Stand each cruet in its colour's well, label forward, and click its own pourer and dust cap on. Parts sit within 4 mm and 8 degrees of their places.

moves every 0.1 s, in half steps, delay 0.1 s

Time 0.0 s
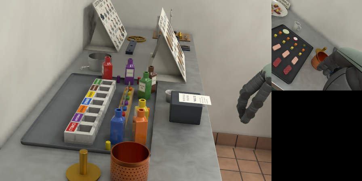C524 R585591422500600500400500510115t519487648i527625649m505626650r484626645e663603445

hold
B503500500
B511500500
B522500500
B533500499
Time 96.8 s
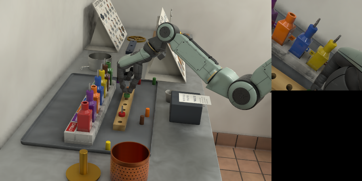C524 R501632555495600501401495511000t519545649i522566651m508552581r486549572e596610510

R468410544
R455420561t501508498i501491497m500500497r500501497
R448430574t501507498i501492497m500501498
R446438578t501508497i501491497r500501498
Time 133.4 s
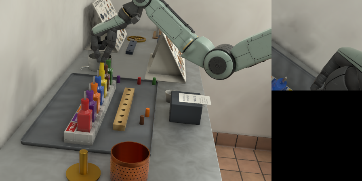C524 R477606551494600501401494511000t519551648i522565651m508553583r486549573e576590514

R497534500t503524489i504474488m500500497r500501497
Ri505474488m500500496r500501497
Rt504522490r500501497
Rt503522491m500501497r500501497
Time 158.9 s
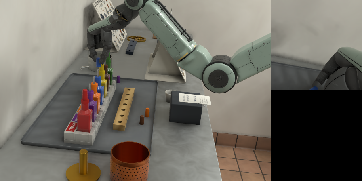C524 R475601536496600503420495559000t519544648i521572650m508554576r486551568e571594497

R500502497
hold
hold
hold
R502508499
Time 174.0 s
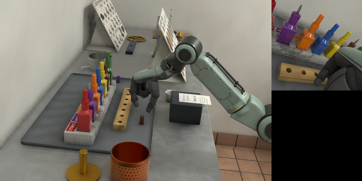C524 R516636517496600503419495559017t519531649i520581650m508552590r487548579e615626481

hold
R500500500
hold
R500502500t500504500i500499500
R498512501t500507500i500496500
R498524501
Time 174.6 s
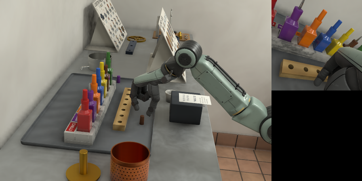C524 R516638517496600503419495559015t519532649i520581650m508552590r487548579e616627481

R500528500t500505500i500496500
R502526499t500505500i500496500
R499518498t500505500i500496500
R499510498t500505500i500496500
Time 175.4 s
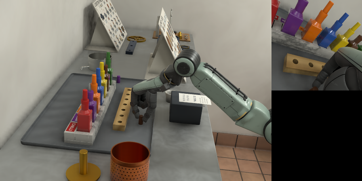C524 R516644517496600503419495559000t520543649i521574651m507552590r487548579e619627480

Rt501509496i501491497m501500496r500500496
Ri501491497
R500496503t500510497i501490497m500500496r500500496
R496476505m500500496r500500497
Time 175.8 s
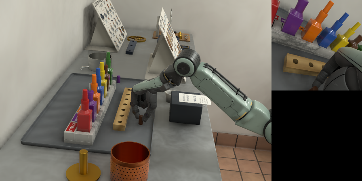C524 R516644517496600503419495559000t520544648i521573650m508552586r487548576e619627480

R490454513m500500496r500500497
R471434539t501509497m500500496r500501497
R453422565
R440422580m500500496r500501497
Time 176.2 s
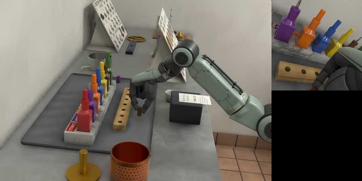C524 R511633523496600503419495559000t519544648i521572650m508553581r487549572e607622486

R436428585
R436428588m500500497r500501497
R437428587m500501498
R437428587501502502500
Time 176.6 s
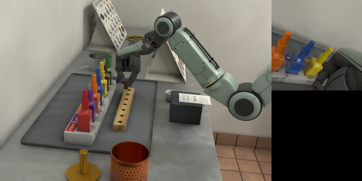C524 R497616542497600503419496559000t519544648i521572650m508553578r486550569e588609499

R435430586m500501498r500502499
R438436584
R445448576
R459476553
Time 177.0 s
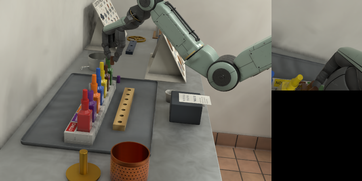C524 R483602561497600502420496559000t519544648i521572650m508554575r486552567e574590512

R476502531
R488512511
R497506502
hold
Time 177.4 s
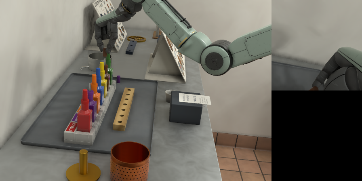C524 R479601567496600503420495559000t519544648i521572650m508554575r486552567e573587514

hold
R503502498
R505504496
R502508496
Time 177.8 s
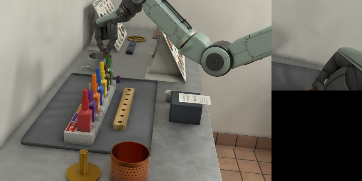C524 R479601567496600503420495559000t519544648i521572650m508554575r486552567e574588514

R500512497
R500524500
R500532500
R500532500
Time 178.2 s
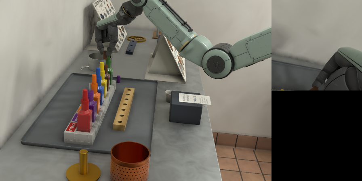C524 R479605567496600503420495559000t519544648i521572650m508554575r486552567e575590513

R502526499
hold
R500502500
hold
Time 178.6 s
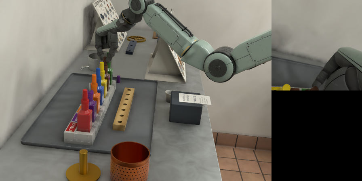C524 R479609567496600503420495559000t519544648i521572650m508554575r486552567e576591512

hold
Rt501507498i501493498
R500500500t500502499i500498499
Rt500499500i500501500
hold
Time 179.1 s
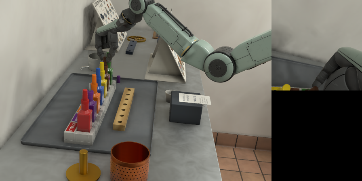C524 R479609567496600503420495559002t519543648i521574650m508554575r486552567e576591512

Rt500499500i500501500
Rt500499500i500501500
Rt500497500i499503500
hold
Rt500496500m500500502r500499502
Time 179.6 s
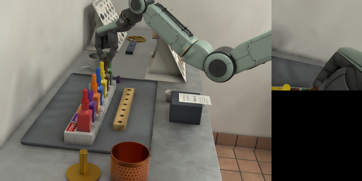C524 R479610567496600503420495559006t519540648i521576650m508554575r486552567e576591512

R500496500t500501500i500499500m500499514r500496513
R500478500t500504500i500496500
R500462500t500504500r500498509
R496468501t500504500i500496500
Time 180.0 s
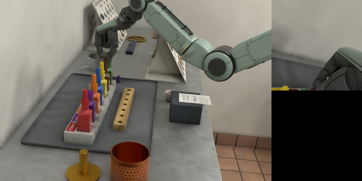C524 R479605567496600503420495559002t519542648i521574650m508553589r487548580e575590513

R494484502t500503500i500496500
Rt500503500i500496500
R498500501t500503500i500496500
R500502500t500503500i501496500
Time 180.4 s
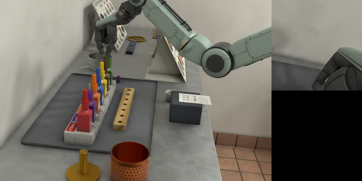C524 R478603567496600503420495559000t519546648i521570650m508553589r487548580e574588513

R500502500t500503500i501496500
R500502500t500503500i501495500
R500504500t500503500i500496500
R500504500t500501500i500498500
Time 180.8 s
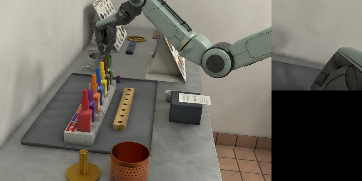C524 R478604567496600503420495559000t520548649i522565651m508553589r487548580e574588513

R500506500t501510497i502490497m500500498r500501498
R502514499t502519493i503481492m500500496r500500496
R502522499t502521492i503480491
R500530500t502518493i503481492m500500496r500500496
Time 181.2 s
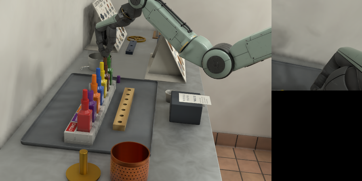C524 R478605567495600503420494559000t519551648i522563650m508553586r487548576e574589513

R500538500t504523490i505476489m500500496r500500497
R498540501t504523490m500500496r500500497
Rm500500496r500501497
Rm500500496r500501497
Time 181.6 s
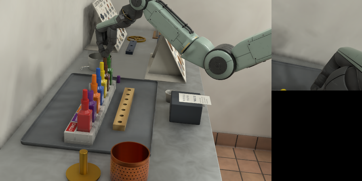C524 R478606567494600504420493559000t518552647i522564650m508553581r487549573e575590513

Rr500501497
R500534503t504521491m500500497r500500497
R500518503t503511495i503485493m500500501r500500501
R498500504t502493500i500503499m500500507r500499506
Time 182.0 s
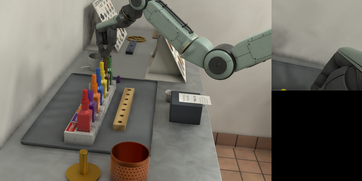C524 R479606567495600504420494559000t519552647i522564650m508553578r487549569e574589513

R499482508499502498500t501480501i498516500m499501509r500499510
R506466518t500480502i497518501m500499509r500499507
R520464550500506500500t500485501i498514501m500500503r500500505
R530482587500510500500m500500502r500500502
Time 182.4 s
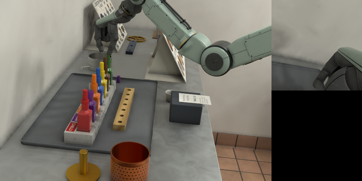C524 R480600572496600503421495561015t519532649i520580650m508552588r487548579e573586517

R533508608500512500500m500500502
R532528613500514500500
R532544606501514502500
R532556596501514502500
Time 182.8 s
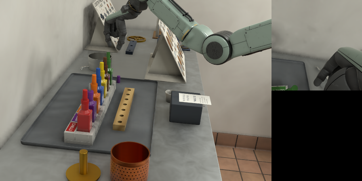C524 R487605597497600503428496569017t520531648i520582650m508552590r487548580e577580527

R525580574501514502500
R517598552501514502500
R508608527503512500500
R500598507503510500500
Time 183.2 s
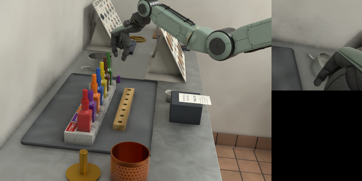C524 R492625609497600503435496576017t520531648i520582650m508552590r487548580e580581531

R499576496503506500500
R499548496503504500500
R500524497
R499508498
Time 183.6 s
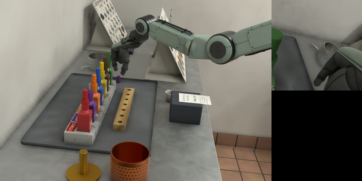C524 R491637609497600504438495578017t520531648i520582650m508552590r487548580e580582529

hold
hold
hold
hold
R500510500t500503500i501496500
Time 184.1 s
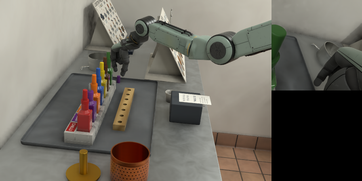C524 R491637609497600504438495578017t520531648i520582650m508552590r487548580e580583529

R500522500t500505500i501494500
R499528498
R499526498t499504500i500494500
R500518500t499503500i500495500
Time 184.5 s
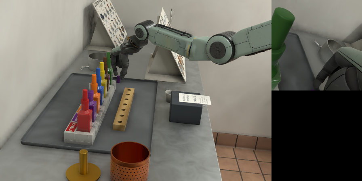C524 R491643609497600504438495578009t520536648i521575650m508552590r487548580e580582529

R500508500t499503500i500494500
Rt500503500i500494500
R500502500t501504500i501494500
Ri501494500
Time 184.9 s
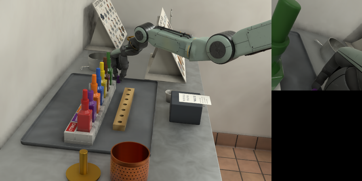C524 R491644609497600504438495578003t519539649i521569651m508552590r487548580e580582529

Rt501502499i501496498m500500499r500500499
Rt500506498i501493497m500500497r500501497
R502502499t501510497i502490496m500499496r500500496
Rm500500496
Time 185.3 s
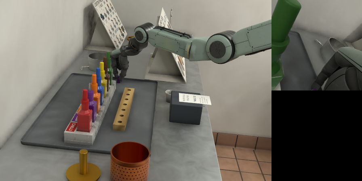C524 R491644609497600504438495578002t519539648i522567650m508552587r487549577e580582529

Rt501510497m500500496r500500497
R500496500i501491497m500500496r500500497
R500476500m500500496r500500497
R500450497t501509498m500500496r500500497
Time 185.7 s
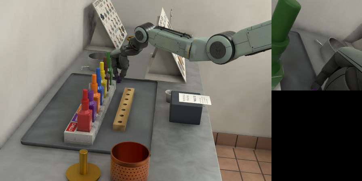C524 R491642609497600504438495578001t519540648i522567650m508552582r487548574e580583529

R502426489m500500496r500501497
R505410476
R508418457m500500497r500501497
R509438438
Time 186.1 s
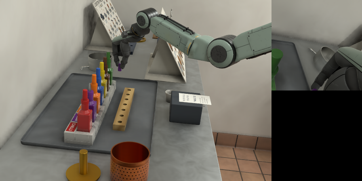C524 R492624604496600505438494578001t519539648i522567650m508552578r487550570e581587526

R509450428m500501498r500501497
R510452413
R507456392
R503460380m500501499r500501499
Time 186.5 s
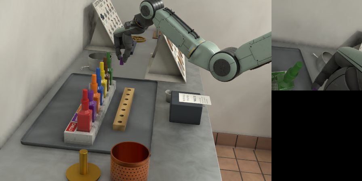C524 R494614585496600505438494578002t519539648i522567650m508553576r487551568e583596516

R497464375
R491470374
R485472376
R478470377
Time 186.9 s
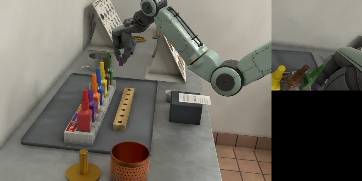C524 R493606557496600505438494578002t519539648i522567650m508554576r487551567e581601503

R472468379
R465470379
R459470381
R453470383
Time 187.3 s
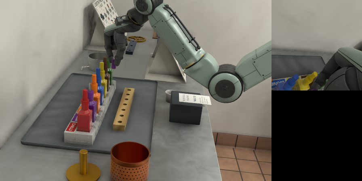C524 R486599531496600505438494578002t519539648i522567650m508554576r487551567e574599491

R449474388
R448486397
R448502407
R462518436
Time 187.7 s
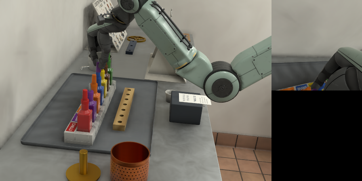C524 R474596508497600505438495578002t519539648i522567650m508554576r487551567e566593479

R482530469
R496524491
hold
hold
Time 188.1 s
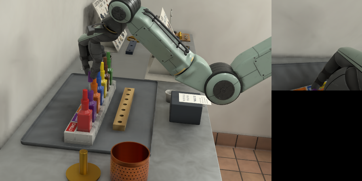C524 R472601504497600504438495578002t519539648i522567650m508554576r487551567e567594476

R500500500
hold
R498506501
R498512504
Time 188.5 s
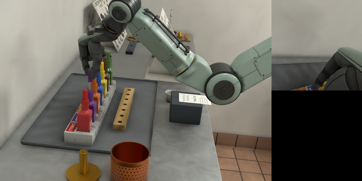C524 R472601503497600504438495578002t519539648i522567650m508554576r487551567e567594476

R498524504
R500532503
R500532500
R502526499
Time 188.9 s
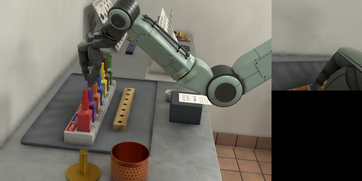C524 R471607504497600504438495578002t519539648i522567650m508554576r487551567e569596476

R502516499
Rt502510497
hold
hold
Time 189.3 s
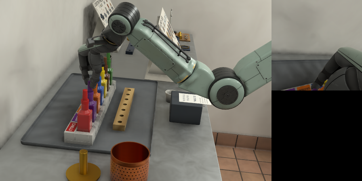C524 R472609504497600504438495578002t520540648i522567650m508554576r487551567e570597476

hold
R500500500t501508498i501492498
Rt500503499i500497499
Rt500499500i500500499
Ri500500499
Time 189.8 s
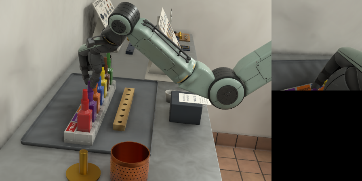C524 R472609504497600504438495578003t520539648i522568650m508554576r487551567e570597476

Rt500499500i500501500
R500498500i500501500
Rt500498500i500502500
Rt500495500i499506500m500500502r500499502
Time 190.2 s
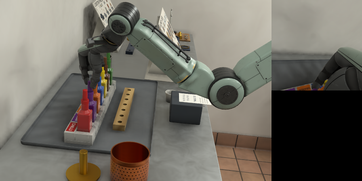C524 R472609504497600504438495578005t519538648i522570650m508554576r487551567e570597476

Ri499507500m500499506r500498506
Rt500497500m500496507
R500490500t500505500i500496500m499499512r500498511
R500472500i500496500r500499508
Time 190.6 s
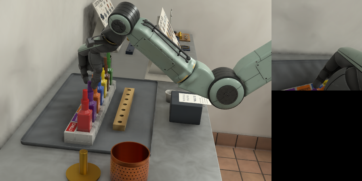C524 R472609504497600504438495578012t519533648i521576650m508551582r487549573e569597476

R500466500i500495500
R500476500t500504500i501495500
R500490500t500503500
Rt500503500i501495500
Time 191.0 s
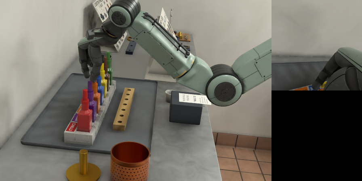C524 R472603504497600504438495578003t519540648i522570650m508553590r487548580e568595476

Rt500503500i500495500
R500502500t500503500i500495500
Rt500504501i500496500
R502502499
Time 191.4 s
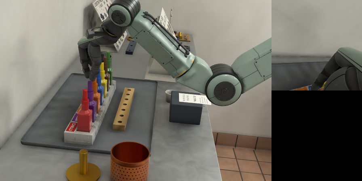C524 R472603504497600504438495578000t520543648i522564651m507553590r487548580e568595476

R500504500t500504500
R500506500t500504500i500499500
R500510500t500508498i501492498m500500499r500500499
R500518500t501516494i503484494m501500496r500500497
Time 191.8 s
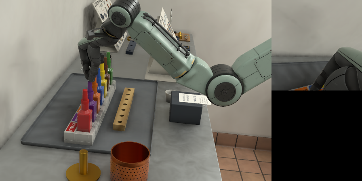C524 R472604504497600504438495578000t520547649i522563651m507553590r487548580e568595476

R500524500t502516494i503484494r500500496
R502532499t502517494i503483494m500500496
R500534500499500498500t503525490i504474489m500500496r500500497
R498534501m500500496r500500497
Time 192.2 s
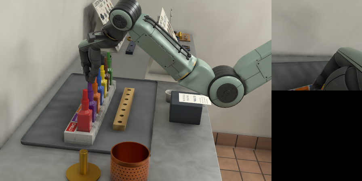C524 R472606503495600504438494578000t519549648i523561650m508553585r487548576e569596476

Rt501508498i501493498m500500496r500500497
Rt501507498i500494498r500501498
Rt502512496i501490496m500500499
R498524501t502508497i501492497m500500501r500501500
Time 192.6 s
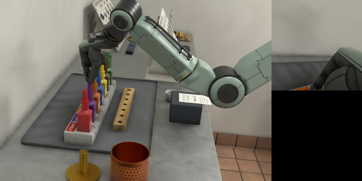C524 R472606503495600504438494578000t519549648i523562650m508553581r487549572e569596476

R498508501t501493500i499507500m500500504r500500503
R497492502t501476501i497526501m500500507r500499506
R498478501t500471501i497527500m500500507r500499506
R507462500t500476500i498525499m500499504r500499505
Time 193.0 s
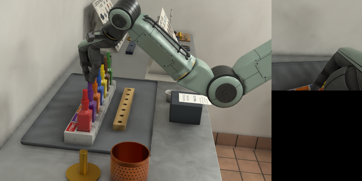C524 R471605504497600504438495578009t520536649i521576651m508553586r487549577e568595476

R518454497t500489500i499511499m500500502r500500502
R529454496
R544460492
R554470489
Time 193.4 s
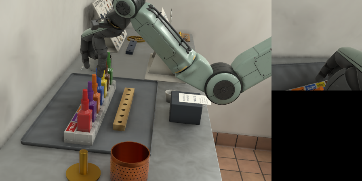C524 R476595503496600504438495578035t519519649i519593650m508553589r487548580e568594476

R559478489i500499500
R550486490
R535494494
R518500497
